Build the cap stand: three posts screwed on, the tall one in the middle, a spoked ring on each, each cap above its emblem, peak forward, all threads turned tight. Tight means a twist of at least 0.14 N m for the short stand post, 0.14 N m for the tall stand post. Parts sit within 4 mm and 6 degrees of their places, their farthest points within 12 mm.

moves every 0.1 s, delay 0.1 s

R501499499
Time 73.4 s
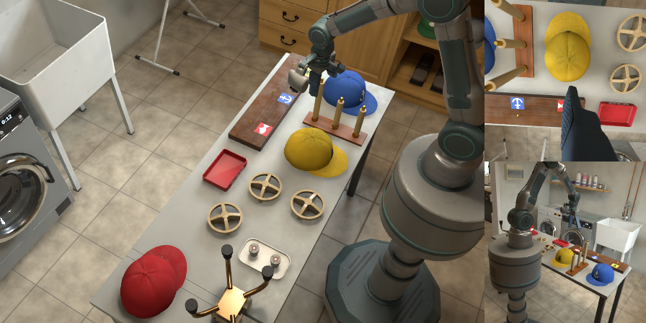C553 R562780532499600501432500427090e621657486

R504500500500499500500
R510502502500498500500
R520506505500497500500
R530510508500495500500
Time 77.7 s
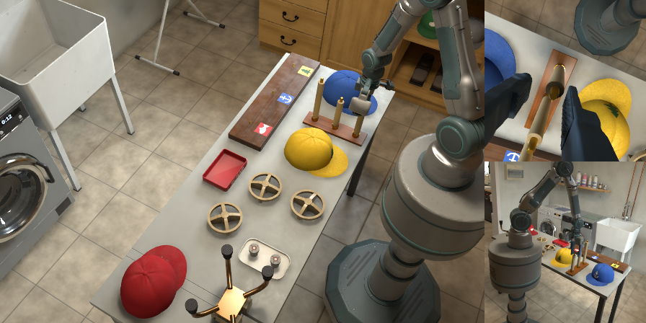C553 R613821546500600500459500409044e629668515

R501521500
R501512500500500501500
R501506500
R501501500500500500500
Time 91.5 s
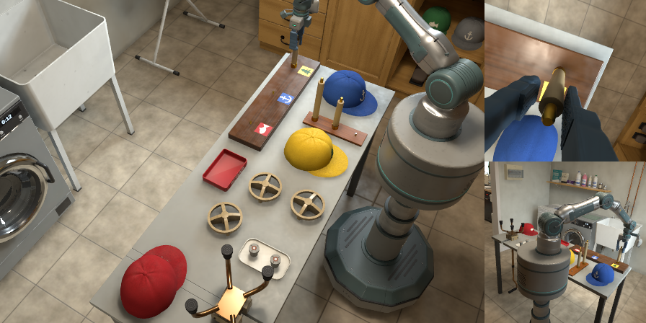C553 R560821652500600500528500596033e608712583

R492498497500438501500
R493498495500437501500
R493498494500437501500
R494498493500438501500
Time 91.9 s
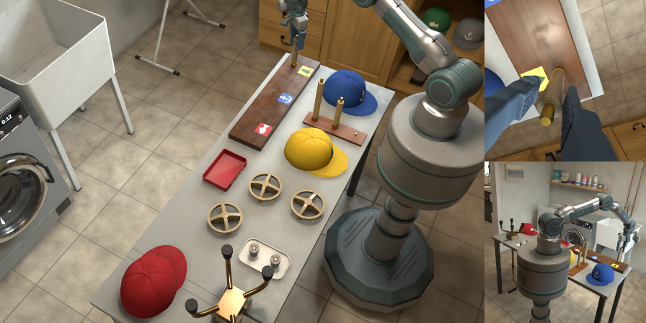C553 R557821651500600500442500582033e606712583

R496498492499438501500
R498499490499438501500
R500499490500438501500
R502498490500437501500
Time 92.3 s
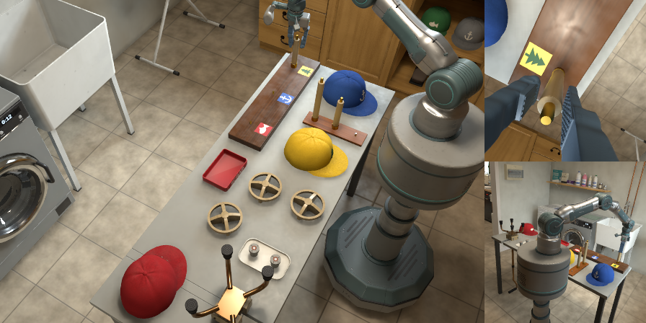C553 R555822648500600500400500506033e606711581

R504498491500437500500
R505499492500438500500
R506499492499438500500
R507498494499438500500
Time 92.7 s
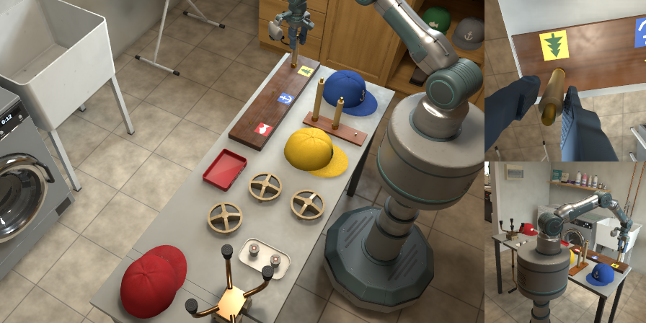C553 R556821645500600500433500426033e606707580

R508498496499438500500
R509498498500437501500
R509499500500437501500
R509499502500438500500
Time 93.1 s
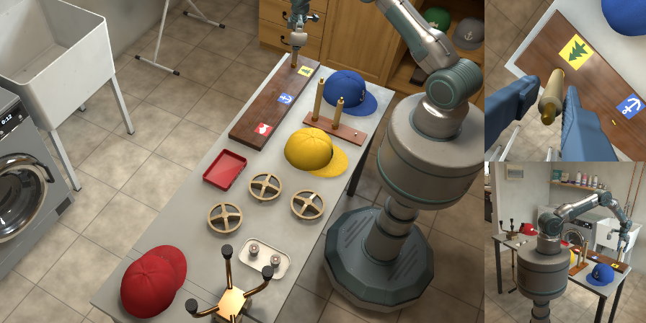C553 R559821644500600500516500401033e608705580

R508499503500438500500
R507499504500438500500
R505498506500437500500
R503499507500437500500
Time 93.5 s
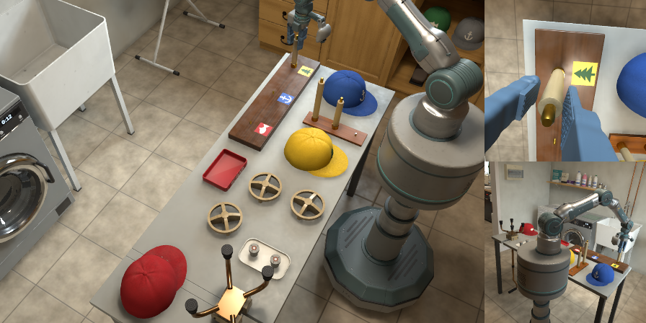C553 R563821646500600500587500450033e609705581

R500499507500438500500
R498499505500442500466
R497498502500462500500
hold
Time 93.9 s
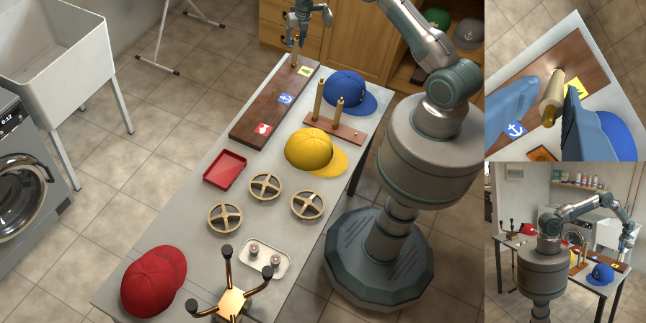C553 R562822649500600500595500532026e609708582

R500498499
R500498498500505500500
R500498496500525500500
R501498494501547500500
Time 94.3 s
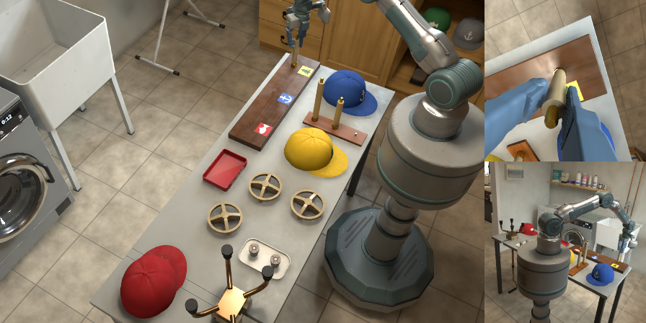C553 R562822649500600500595500532024e609707582

R500498493501560500500
R499498492500562499500
R497498493500562499500
R496498493500562499500
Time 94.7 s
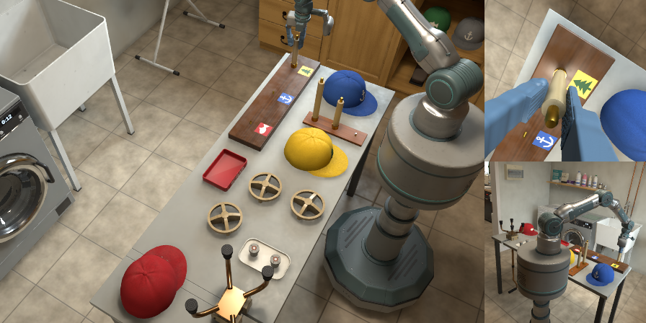C553 R562822647500600501587501451024e609705581

R495498495500563499500
R494498496499563500500
R494498497499562500500
R493498499500562500500
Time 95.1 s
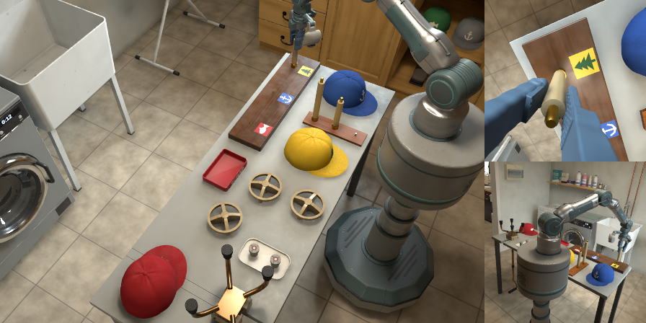C553 R560822645500600501516501401023e607706580

R494498500500562500500
R494498502500563500500
R495498503500563500500
R496498504501562500500
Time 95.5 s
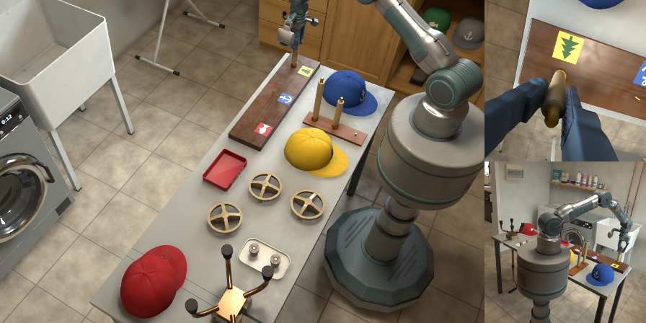C553 R557822646501600500433500426024e606709581

R497498505501562500500
R498498505501562500500
R500498506501562500500
R502498506501562499500
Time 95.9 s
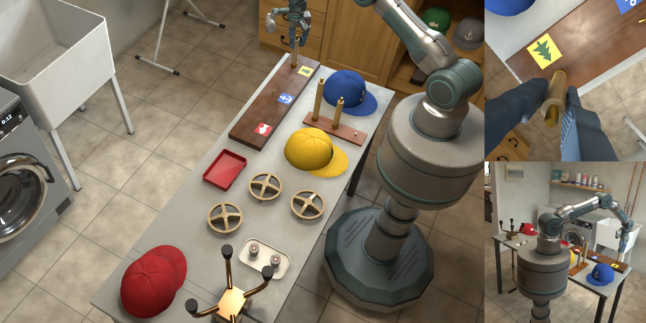C553 R556822648500600499400500506024e606711582

R503498505501563499500
R504498504501563499500
R505498503501562498500
R506498502501562498500
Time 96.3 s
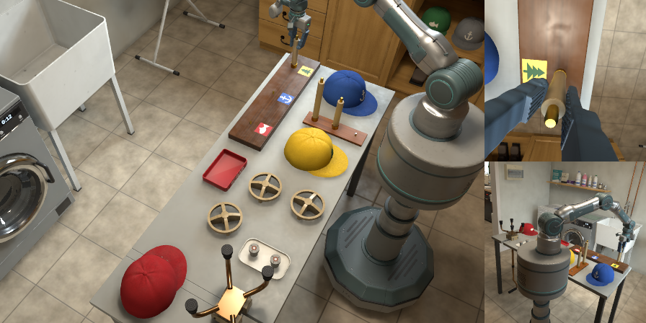C553 R557822650499600499442500582024e607712583

R507498500501562498500
R507498499500562499500
R507498497500562499500
R506498496500559499500
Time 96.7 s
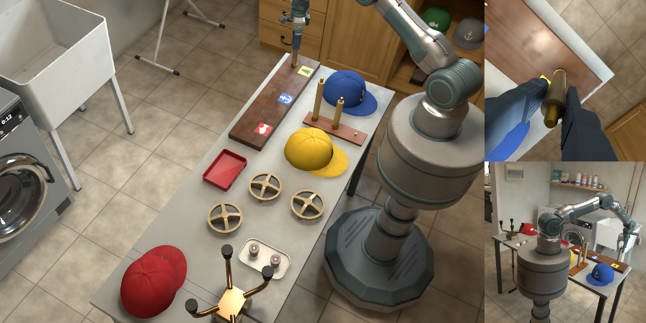C553 R560822651499600500527500596023e608710583

R504498497500538499500
R502498498500515499500
hold
hold
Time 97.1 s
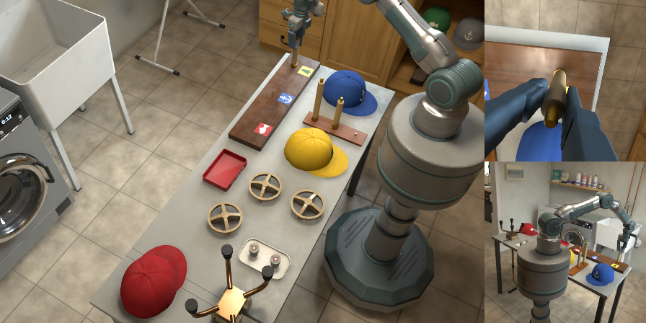C553 R561822650500600500566500575023e609709583

R501498499500500500510
R501498500500496500500
R499498502500475500500
R497499503500452500500
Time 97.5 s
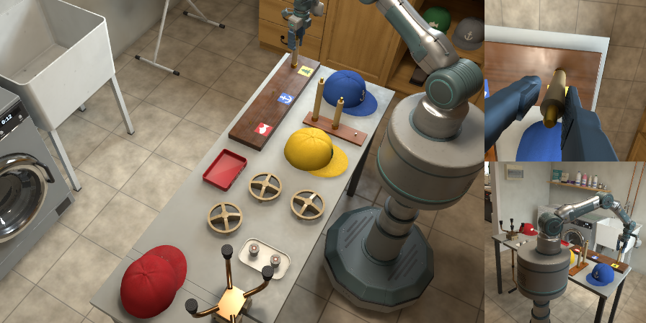C553 R561822651500600500562500578034e609710583

R494499502500440500500
R492499499500438501500
R492499497500437501500
R493498495500437501500
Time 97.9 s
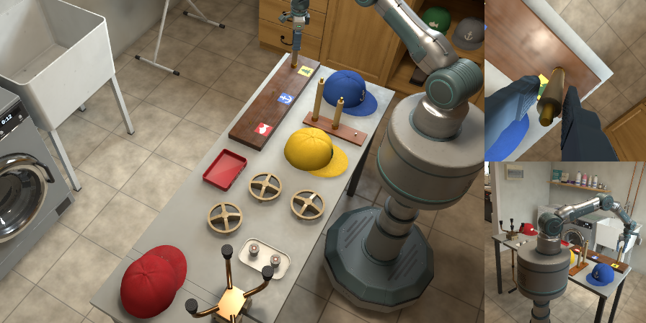C553 R558822652500600500483500599034e607712583

R493498494500438501500
R494498493500438501500
R496499492500438501500
R498499491500438501500
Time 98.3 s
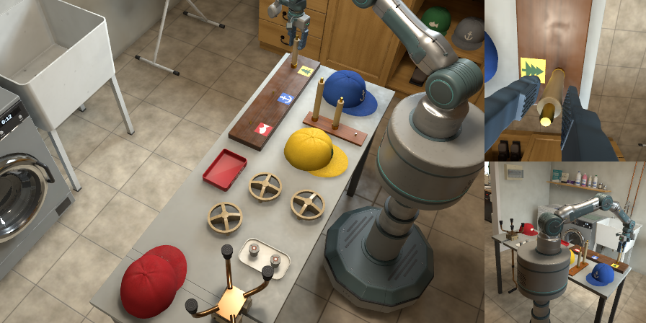C553 R555822650500600500412500548034e606712582

R500498490499438500500
R502498490499437500500
R503499490499437501500
R505499491500438501500
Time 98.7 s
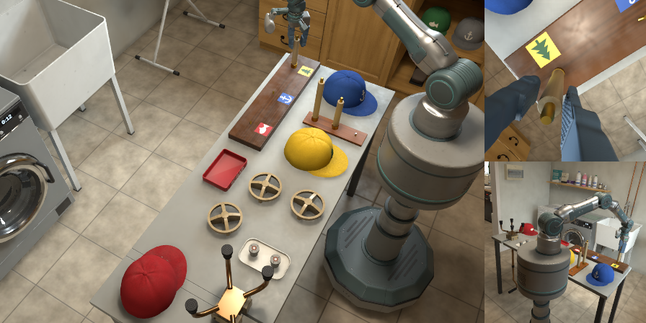C553 R555822647500600500408500462034e606709581

R507498493500438501500
R508498494500437500500
R508499496499437500500
R509498498499438500500
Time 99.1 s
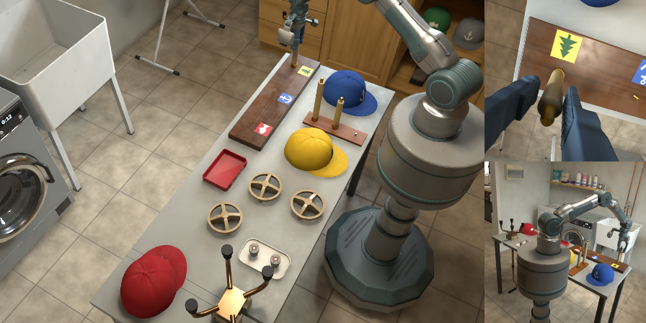C553 R558822644500600500472500404034e607706580

R509498500500438500500
R509498502500438501500
R508499503500438500500
R506499505500438500500
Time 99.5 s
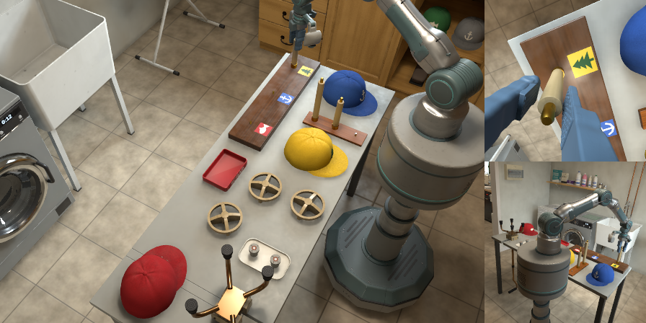C553 R561822645500600500557500418034e609705580

R504499506500437500500
R503499507500437500500
R501499506500438501500
R498498505500442501466
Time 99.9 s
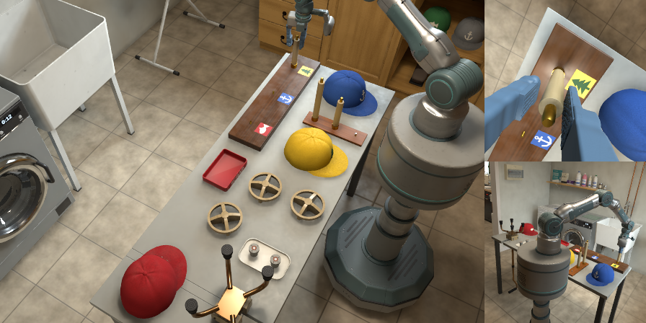C553 R563822648500600500600500493034e609707582

R497498503500462500500
R498498500
hold
R500499498500505500500
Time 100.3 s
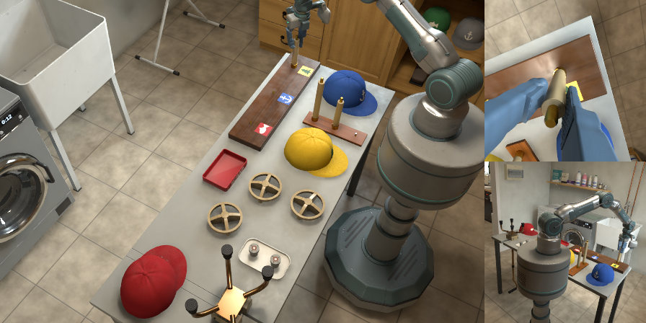C553 R562822649500600500593500537024e609708582

R500499496500525500500
R501499493501548500500
R500499492501560499500
R499499492500562499500
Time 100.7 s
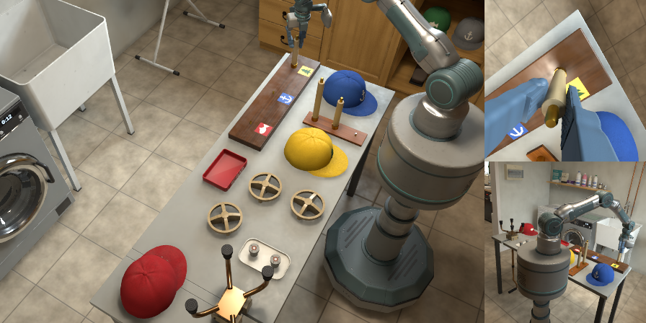C553 R562822648500600500600500493024e609706581

R497499493500562499500
R496499493500562499500
R495499495500562499500
R494499496499562499500
